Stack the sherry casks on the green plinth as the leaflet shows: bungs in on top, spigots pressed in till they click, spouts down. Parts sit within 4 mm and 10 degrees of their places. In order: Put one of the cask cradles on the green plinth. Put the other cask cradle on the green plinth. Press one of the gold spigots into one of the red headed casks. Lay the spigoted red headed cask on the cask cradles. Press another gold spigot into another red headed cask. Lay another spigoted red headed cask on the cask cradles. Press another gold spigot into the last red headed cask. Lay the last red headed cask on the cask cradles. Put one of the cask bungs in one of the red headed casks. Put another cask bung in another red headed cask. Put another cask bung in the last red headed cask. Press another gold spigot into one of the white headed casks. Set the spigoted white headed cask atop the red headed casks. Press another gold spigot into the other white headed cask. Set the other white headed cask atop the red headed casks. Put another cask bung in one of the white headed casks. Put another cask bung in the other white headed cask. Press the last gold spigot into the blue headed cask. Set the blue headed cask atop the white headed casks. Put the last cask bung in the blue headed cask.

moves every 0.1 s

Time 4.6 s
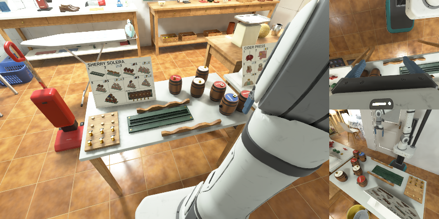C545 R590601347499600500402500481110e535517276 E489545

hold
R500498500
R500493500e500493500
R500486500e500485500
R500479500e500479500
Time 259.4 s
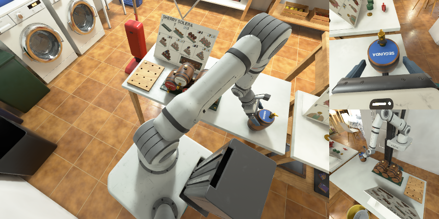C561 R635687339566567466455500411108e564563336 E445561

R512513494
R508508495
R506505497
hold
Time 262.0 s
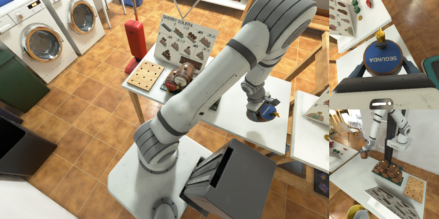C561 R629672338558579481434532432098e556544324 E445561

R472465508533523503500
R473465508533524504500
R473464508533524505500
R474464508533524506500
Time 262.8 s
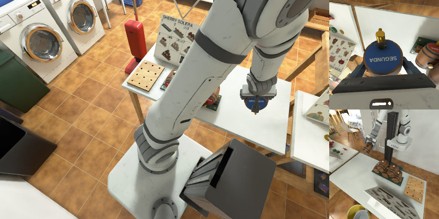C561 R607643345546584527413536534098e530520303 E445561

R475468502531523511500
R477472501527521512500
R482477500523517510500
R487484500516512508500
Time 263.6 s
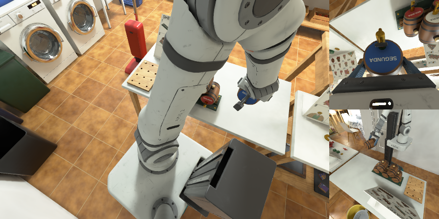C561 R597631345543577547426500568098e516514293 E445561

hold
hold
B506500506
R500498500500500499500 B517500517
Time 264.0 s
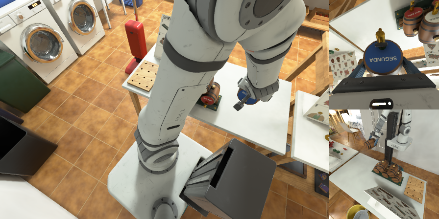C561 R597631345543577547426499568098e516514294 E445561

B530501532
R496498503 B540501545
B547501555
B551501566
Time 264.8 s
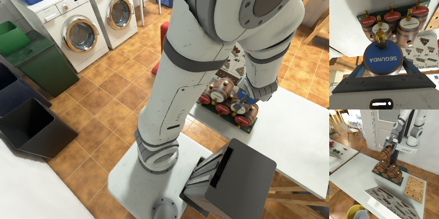C561 R597631345543577547427500568098e516514293 E445561

B521501552
hold
R502499498
hold
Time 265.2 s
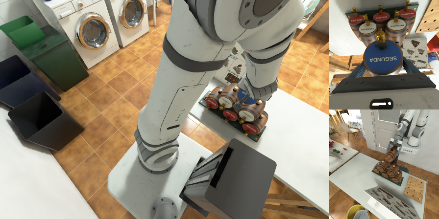C561 R596631345543577547427500568098e515514294 E445561

R499498498
hold
hold
hold
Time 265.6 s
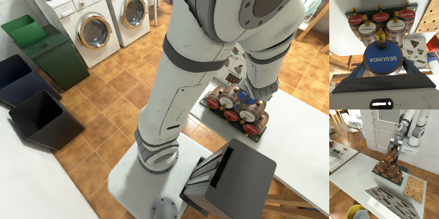C561 R597631345543577547427500568098e516514293 E445561

hold
hold
hold
B500500500
R499501500
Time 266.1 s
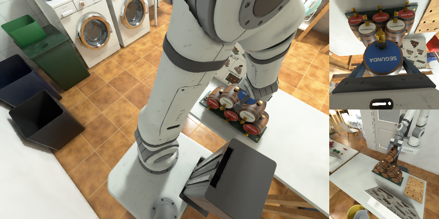C561 R597631345543577547427500568098e516514293 E445561

R499503500
R499508499
R500511499
R500514499501499500500
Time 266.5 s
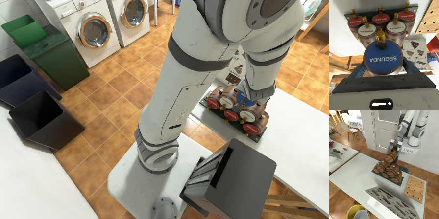C561 R597634345543577547427500568098e519515294 E445561

R500514499
R499511498
R499507498500500499500
hold
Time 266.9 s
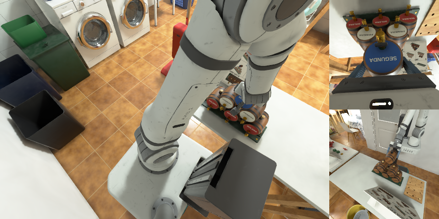C561 R597640344543577548426500567098e524517296 E445561

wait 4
R500499500
hold
hold
hold
R502500502
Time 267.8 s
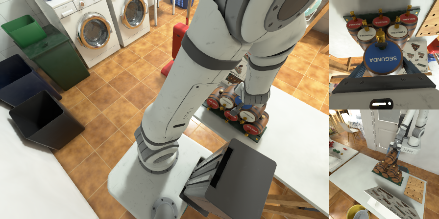C561 R597640344543577548426500567098e524517296 E445561

R505502505
R510507511501500500500
R514511515502500499500
R516514517502500499500
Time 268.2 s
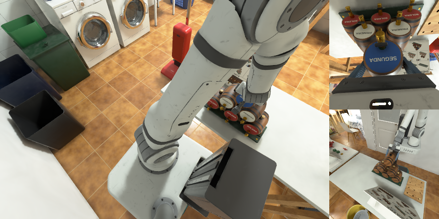C561 R601644349543576549426499567098e530519299 E445561

R515516516
R510515511501500499500
R505514505
R501511501
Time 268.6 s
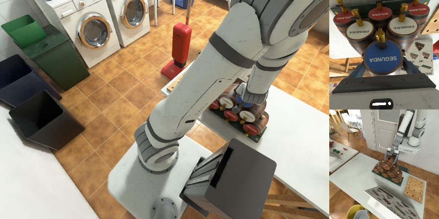C561 R605650353544575549426499567098e538524304 E445561

R500508500
R499505500
R499502500
R499501500
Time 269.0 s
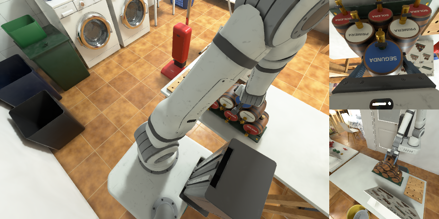C561 R605653353544575549426500567098e540526306 E445561

hold
hold
R500501500500501501510
hold
hold
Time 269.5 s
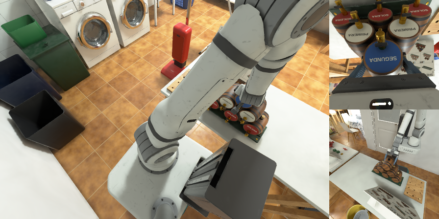C561 R605653353545575549426500568099e541526306 E445561

hold
hold
hold
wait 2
R498498499
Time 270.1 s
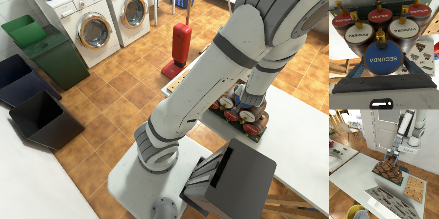C561 R605653353544575549427499568108e541526306 E445561

R496494496
R492486491
R488479487
R482471487500499500500
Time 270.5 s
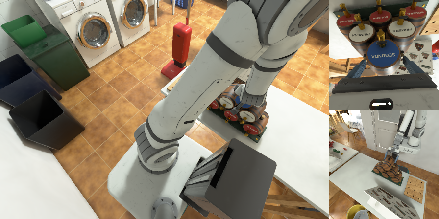C561 R602648350544575549427499568108e535522302 E445561

R478468490499499500460
R475469504497498499460
R474475520495497498460
R473486539493496499460
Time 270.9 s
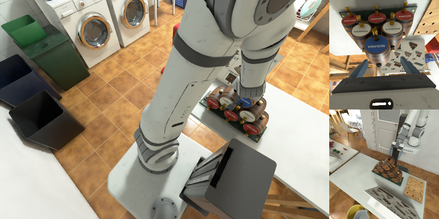C561 R593636351544576547425503566090e519515297 E445561

R472497550492495501460
R472510555491496504460
R472519554489498505464
R473528552488499507500
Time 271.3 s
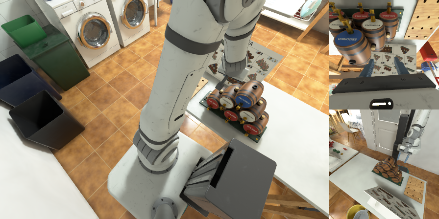C561 R581638372539584539421508561054e517517307 E445561

R474534549487500508500
R476539547487501509500
R477541545487503509500
R478543545488503508500
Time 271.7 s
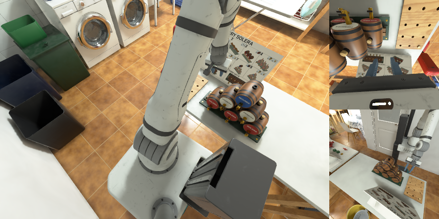C561 R573651389530592524421510561036e522526328 E445561

R479543545488504508500
R480542546490504509500
R480540547492504509500
R481539548494503509500
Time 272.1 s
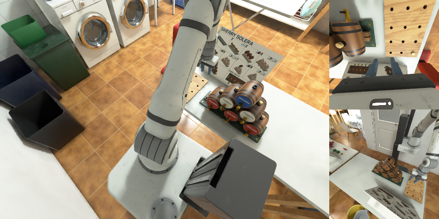C561 R564669408519598507424511564036e525544350 E445561

R481537550495503508500
R480535552497503508500
R480532553498503508500
R482527548500502507500
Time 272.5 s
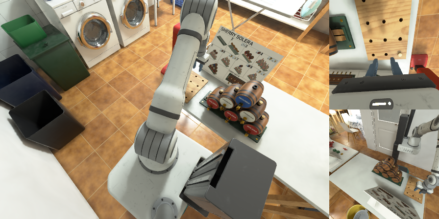C561 R555685431506600499426506567036e526565366 E445561

R485521541501501506500
R490513529502501504500
R495507518
R498503508
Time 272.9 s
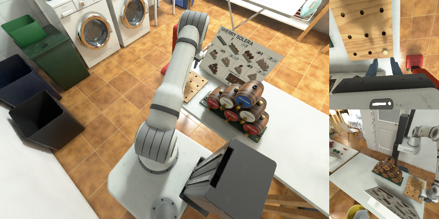C561 R550692443500600499426501568036e525578373 E445561

hold
hold
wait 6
R501500500
hold
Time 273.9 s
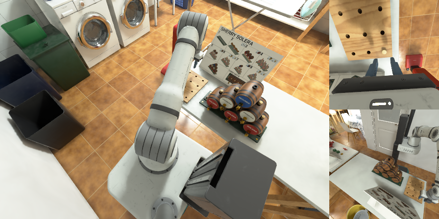C561 R550692444500600500426500568036e525578373 E445561

hold
hold
R499504499
R498509498
R496517496500499501500
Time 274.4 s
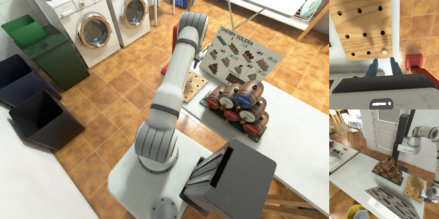C561 R550694444500600500426500568036e525579373 E445561

R495523496
R495526496
R496522497
R498515498
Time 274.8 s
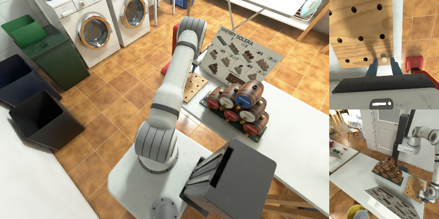C561 R548703442499600500426500567036e525584375 E445561

R500508499
R500503500
hold
R500499500500500500464
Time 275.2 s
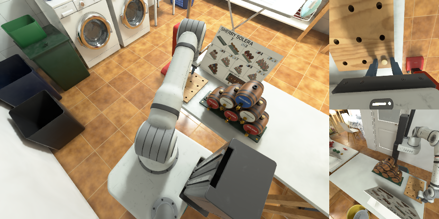C561 R548705442499600500426500567036e525586375 E445561

hold
R500500500
hold
hold
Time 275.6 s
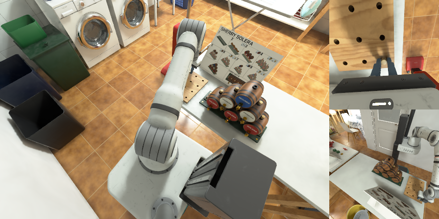C561 R548705442499600500426500567017e525585375 E445561

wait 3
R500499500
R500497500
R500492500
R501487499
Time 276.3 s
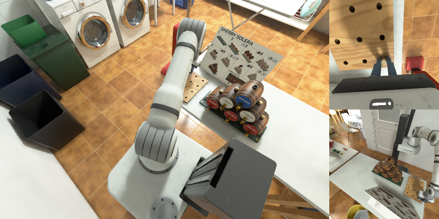C561 R547704442499600500426500567016e525584375 E445561

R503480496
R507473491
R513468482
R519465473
